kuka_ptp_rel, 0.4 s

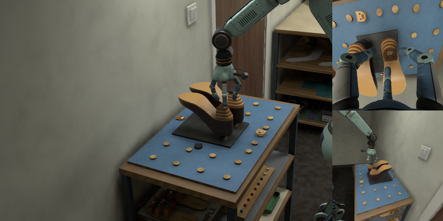R joints -16 22 104 -1 50 -35, 451 132 202, -3 0 -100, 63 78 -2, 58, tips 0 -37 146, 32 18 146, -32 19 146. Torso joints 309. Base. Camera -188 1582 1001, 47 -75 -47, -86 -50 -7

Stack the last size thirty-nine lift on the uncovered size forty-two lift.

PTP_REL {A1 3.17, A2 -7.69, A3 12.68, A4 -0.45, A5 -5.94, A6 35.10}
GRIP(60.0)
